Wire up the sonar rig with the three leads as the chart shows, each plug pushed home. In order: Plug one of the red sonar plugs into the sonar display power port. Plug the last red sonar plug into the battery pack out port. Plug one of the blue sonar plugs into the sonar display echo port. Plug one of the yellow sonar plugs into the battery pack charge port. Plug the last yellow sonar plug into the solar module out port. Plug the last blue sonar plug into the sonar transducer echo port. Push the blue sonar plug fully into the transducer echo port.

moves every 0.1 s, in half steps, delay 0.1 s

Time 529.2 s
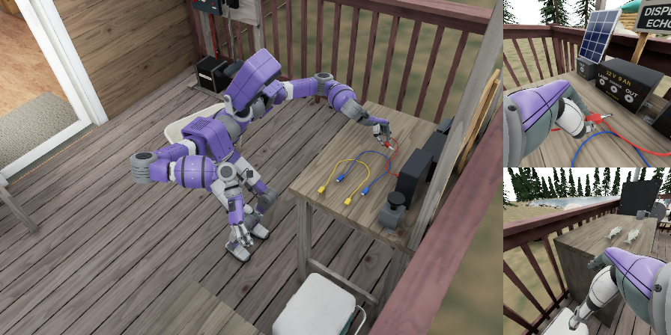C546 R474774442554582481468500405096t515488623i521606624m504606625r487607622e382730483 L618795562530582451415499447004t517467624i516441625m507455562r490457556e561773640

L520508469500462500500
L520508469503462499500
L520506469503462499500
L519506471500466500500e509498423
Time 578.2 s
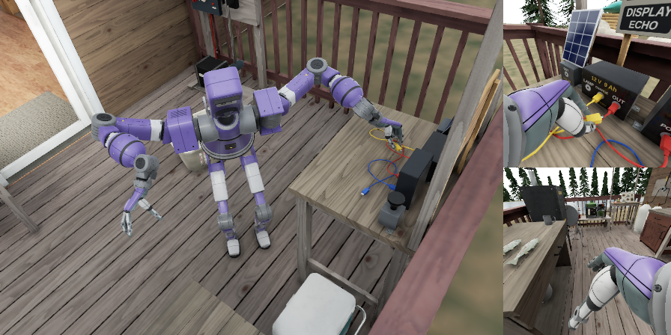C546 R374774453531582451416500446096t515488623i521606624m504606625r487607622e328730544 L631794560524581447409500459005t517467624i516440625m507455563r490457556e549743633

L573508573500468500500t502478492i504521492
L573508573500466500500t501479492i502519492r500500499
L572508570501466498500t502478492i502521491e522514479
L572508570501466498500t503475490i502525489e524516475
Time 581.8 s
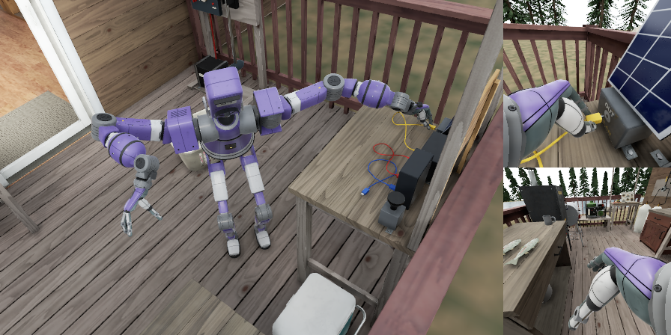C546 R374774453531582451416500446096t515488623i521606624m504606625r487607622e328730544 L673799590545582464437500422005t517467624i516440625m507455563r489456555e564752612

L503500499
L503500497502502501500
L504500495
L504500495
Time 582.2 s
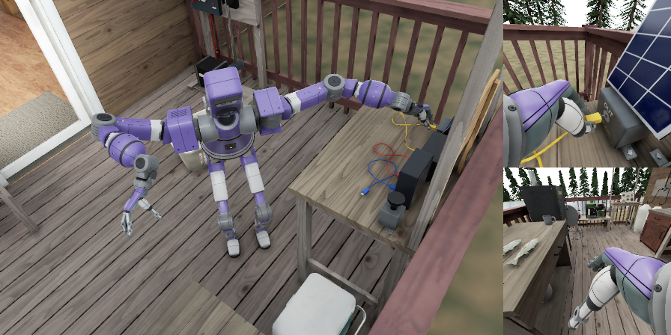C546 R374774453531582451416500446096t515488623i521606624m504606625r487607622e328730544 L673799590544582464437500423005t517467624i516439625m507455563r490457556e565753611

L506500496
L508500497t500484495
L507500494
L508500492
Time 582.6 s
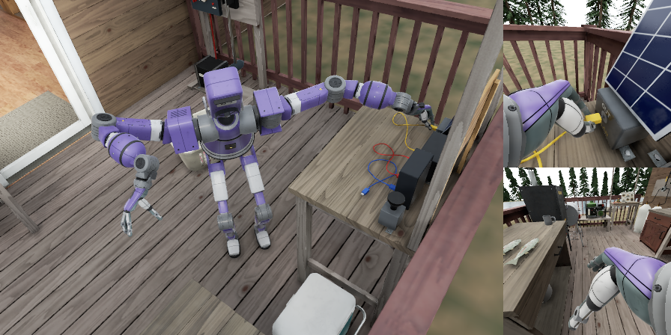C546 R374774453531582451416500446096t515488623i521606624m504606625r487607622e328730544 L675799589544582464437501423005t515467624i516439625m507455563r490457556e566753609

L507500494t502480493i503519493
Lt503476491i504523491
Lt505473489i505526489
L502502494t506470487i506529486
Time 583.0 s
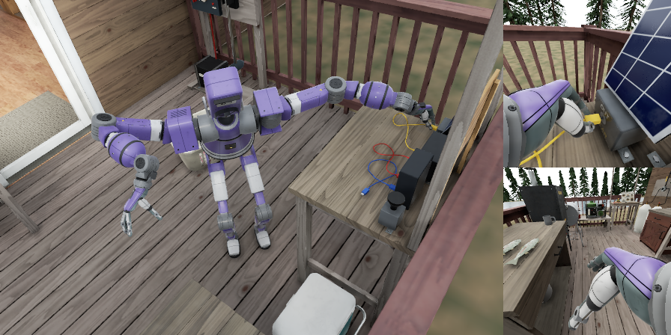C546 R374774453531582451416500446096t515488623i521606624m504606625r487607622e328730544 L675799589544582465437501422004t514466624i515439625m507455563r490457556e566754608

Lt506467485i507532484
L502502494500496500500t507463480i508537479
L503502493499488497500t507462480
L504502485497480497500
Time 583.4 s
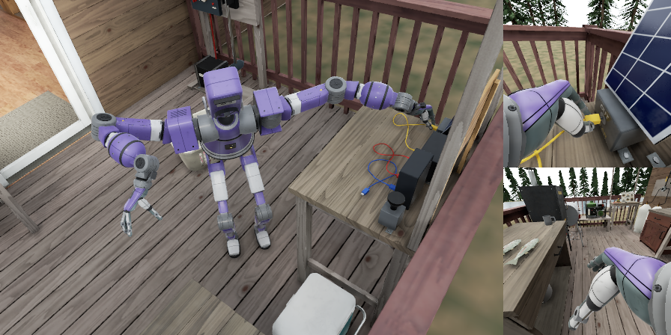C546 R374774453531582451416500446096t515488623i521606624m504606625r487607622e328730544 L675799589546582466440501420003t513465624i515439625m507455563r490457556e566754607

L508504471498478499500i508538478
L512504468498482499500
L509506473
Lt512465481
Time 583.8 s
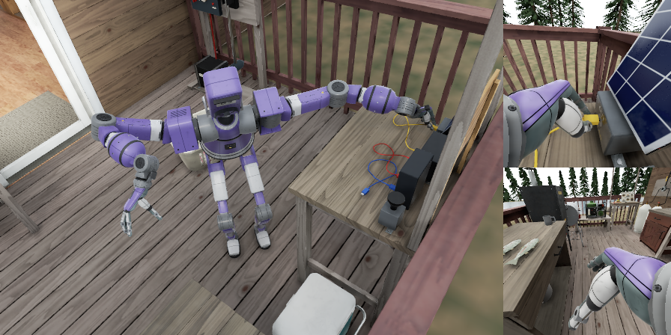C546 R374774454531582451416500446096t515488623i521606624m504606625r487607622e328730544 L676799586551581472451501413002t511463623i515438625m507455563r490457556e568755602

L504504485500502500500
hold
hold
L503502493498502499500t506481493i504522492
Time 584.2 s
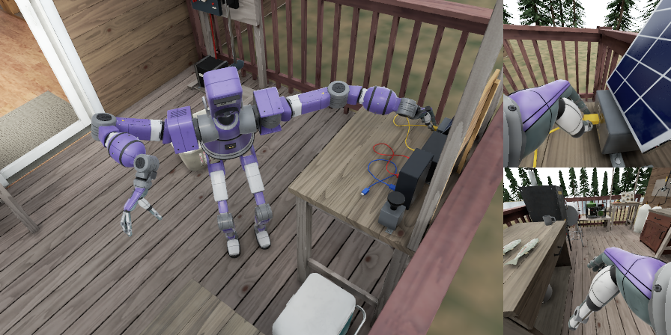C546 R374774454531582451416500446096t515488623i521606624m504606625r487607622e328730544 L676799586551582473452501413002t511463623i515438625m507455563r490457556e568755602

L500502500500500500500t500501500i500501500
L500502500i500499500
Lt500501500i500498500
Lt500501500i500499500
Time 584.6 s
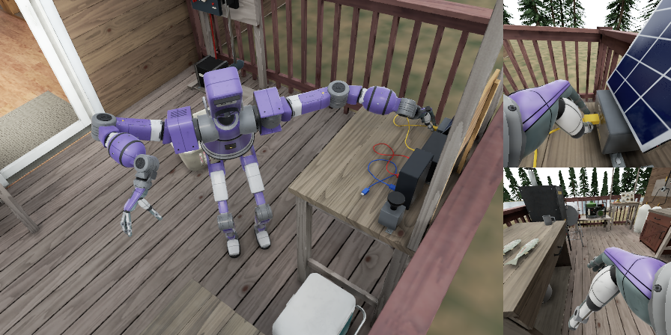C546 R374774453531582451416500446096t515488623i521606624m504606625r487607622e328730544 L676799586551582473451501413006t511466623i515435626m507455563r490457556e568755602

L500500500t500502500i499498500
Lt502511500i500492499m500502503r500501504
Lt503511501m500501503r500502506
Li500496500m500501507r500503507
L501498503m500501507r500501505
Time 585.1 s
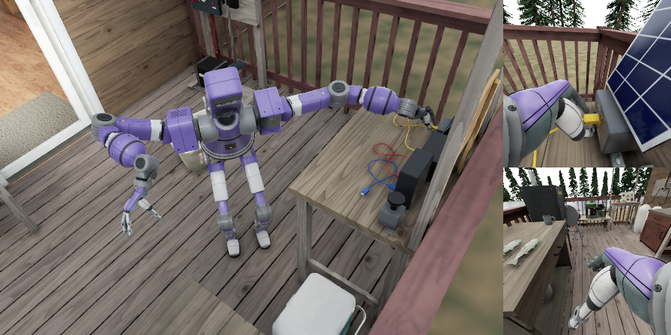C546 R374774453531582451416500446096t515488623i521606624m504606625r487607622e328730544 L676799586551582473451501413018t513475624i515428625m507456565r490459561e568755602

Lt501501500m500500507r500500504
Li500501500
hold
Lm500500501
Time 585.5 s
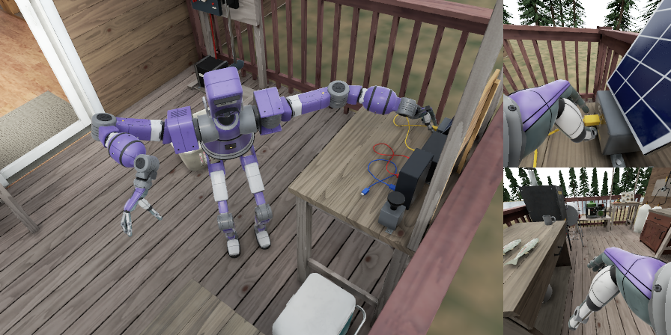C546 R374774453531582451416500446096t515488623i521606624m504606625r487607622e328730544 L676799587551582473451501413020t514477624i515428626m507456573r490459566e568755602

L495492502
L487478510
L476462516497502501500
L463450515497508501500
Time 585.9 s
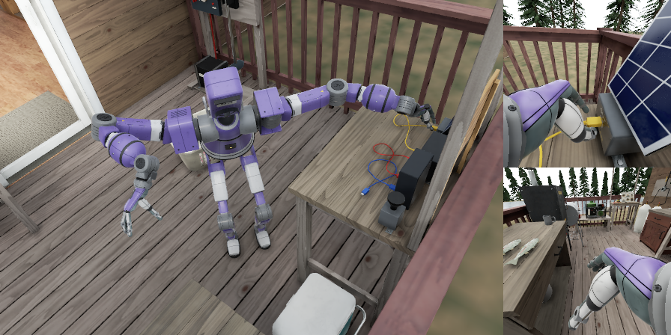C546 R374774453531582451416500446096t515488623i521606624m504606625r487607622e328730544 L674794589551582472451501413020t515477624i515428626m507457574r490459566e566753607

L456452501500518500500
L451468481500528500500
L453482467499534502500e469492552
L456490461499536502500
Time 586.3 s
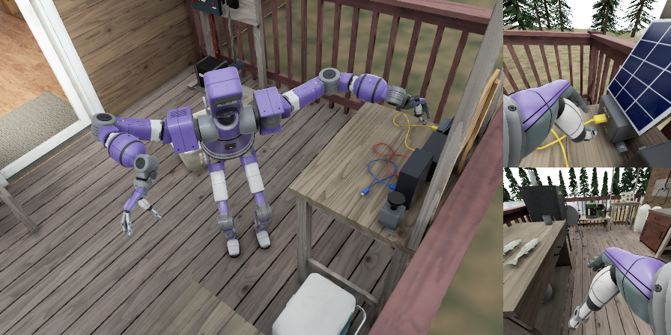C546 R374774453531582451416500446096t515488623i521606624m504606625r487607622e328730544 L663787585545582464436501423020t515477624i515428626m507457574r490459566e559748620

L456494459499536502500
L458494460499536502500
L459494458500538500500
L459494458500538500500
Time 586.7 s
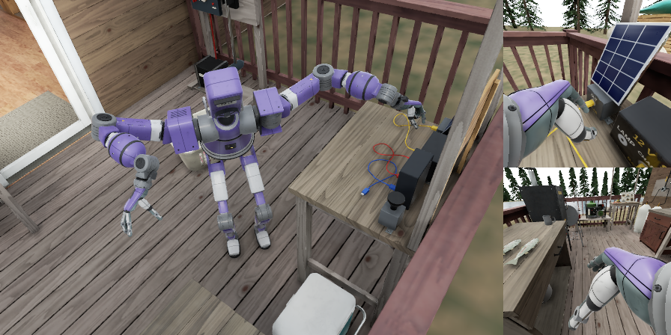C546 R374774453531582451416500446096t515488623i521606624m504606625r487607622e328730544 L653785576533582453418501443020t515477624i515428626m507457574r490459566e554747627

L458494460499536502500
L457492458497536501500
L459492458497536501500
L459494458500536500500
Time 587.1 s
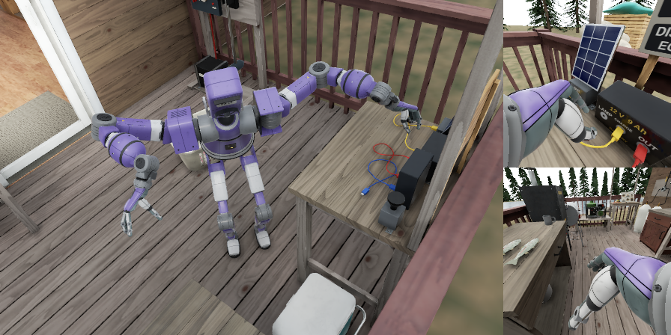C546 R374774453531582451416500446096t515488623i521606624m504606625r487607622e328730544 L644784567519582445405500467020t515477624i515428626m507457574r490459566e551747631

L458494460500536500500
L457494458500536500500
L459492458499536502500e501518503
L458492456499536502500
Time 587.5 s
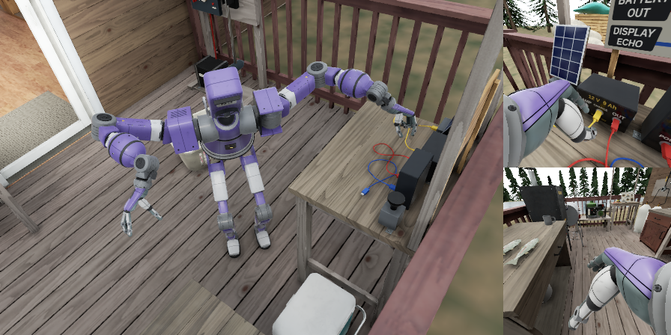C546 R374774453531582451416500446096t515488623i521606624m504606625r487607622e328730544 L634782558504582443400500494020t515477624i515428626m507457574r490459566e550749633

L460494457500536500500
L460494457500536500500
L458494456500536500500
L459494458500536500500
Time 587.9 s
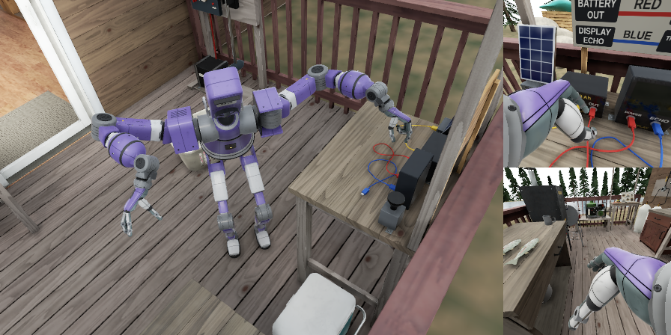C546 R374774453531582451416500446096t515488623i521606624m504606625r487607622e328730544 L624781548489582444402501521020t515477624i515428626m507457574r490459566e551752632

L459494458499536502500
L458492456499536502500
L460492457500534500500
L458494456500536500500
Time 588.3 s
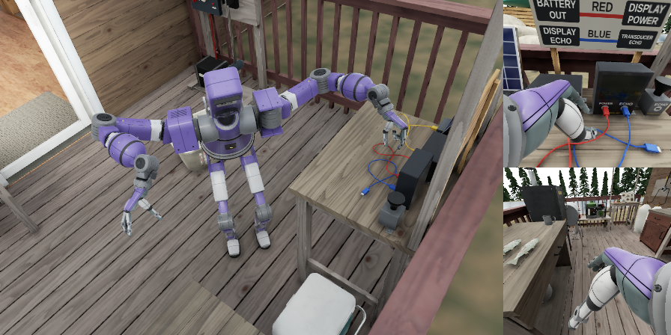C546 R374774453531582451416500446096t515488623i521606624m504606625r487607622e328730544 L614779539474582449411500546020t515477624i515428626m507457574r490459566e554755628

L461494459500534500500
L466494463500530500500
L472496468500524500500
L478498475499520502500
